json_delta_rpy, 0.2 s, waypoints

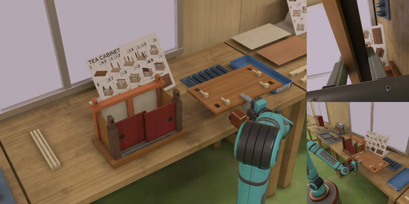R 567 -283 941, 99 17 1, 1 1 -100, 32. Base. Camera -668 596 2042, 75 -28 -59, -38 -92 -5

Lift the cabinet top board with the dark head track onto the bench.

{"arm": {"position": {"x": -3.1, "y": -30.5, "z": -52.9}, "rotation": {"roll": -0.1, "pitch": -1.3, "yaw": -0.4}, "grip": 0.00}, "base": {"forward": -0.1, "left": 0.1, "turn_left": 0.0}}
